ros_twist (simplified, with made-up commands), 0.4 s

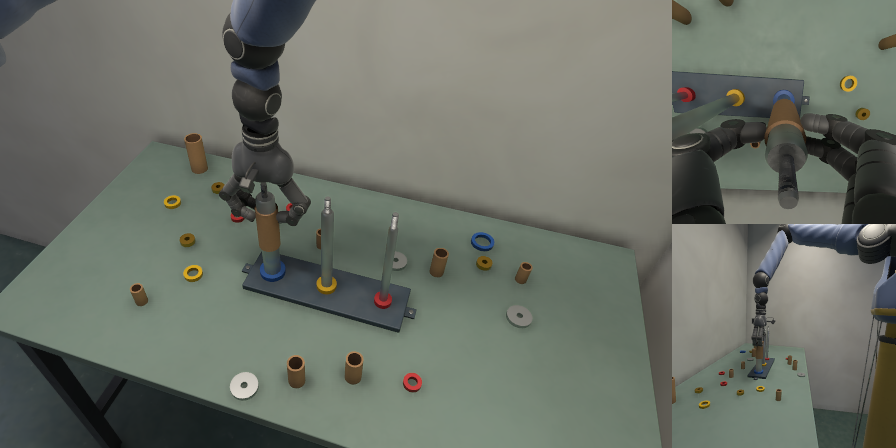R 256 -737 184, 1 1 -100, 87 49 1, 37, tips 0 -31 158, 15 28 160, -15 28 160. Base. Camera -330 -358 859, 51 -49 -71, -68 -74 2

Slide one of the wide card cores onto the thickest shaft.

twist: {linear: {x: 0.001, y: 0.001, z: 0.031}, angular: {x: 0.00, y: 0.00, z: 0.00}}
gripper: {position: 0.054}
thumb: {thumb_x: 0.000, thumb_y: -0.018, thumb_z: 0.012}
index: {index_x: 0.000, index_y: 0.024, index_z: 0.015}
middle: {middle_x: 0.000, middle_y: 0.026, middle_z: 0.015}
cmd_vel: {linear: {x: 0.000, y: 0.000}, angular: {z: 0.000}}
